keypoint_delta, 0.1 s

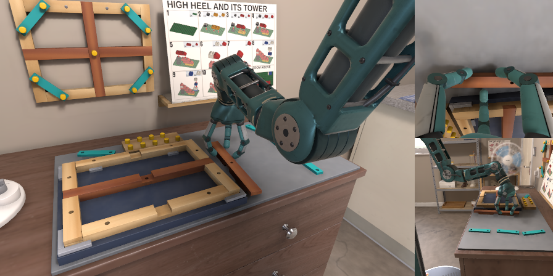R 64 351 647, 0 100 0, -16 0 -99, 52, tips 0 -34 152, 30 17 153, -30 17 153. Base. Camera 386, 1 44 90, 100 -3 0

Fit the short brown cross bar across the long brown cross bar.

R500507500499500496501500505t500500500i500500500m500500500 B500500500
